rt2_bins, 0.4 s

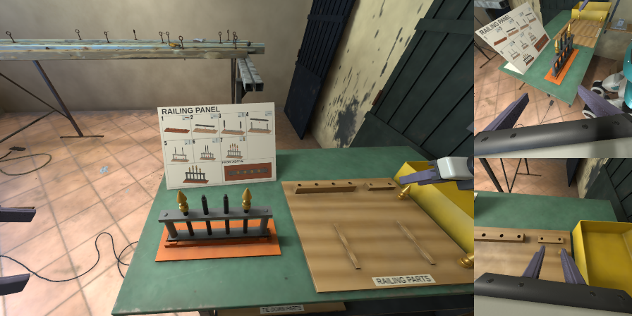R 541 -539 128, 57 -3 -82, -7 -100 0, 40. L 303 351 231, 43 -56 -71, -80 -61 0, 128. Base. Camera 156 -1 528, 78 -1 -63, -1 -100 0

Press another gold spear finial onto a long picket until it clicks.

0 133 100 108 127 127 118 175 128 128 128 128 128 128 0 128 128 128
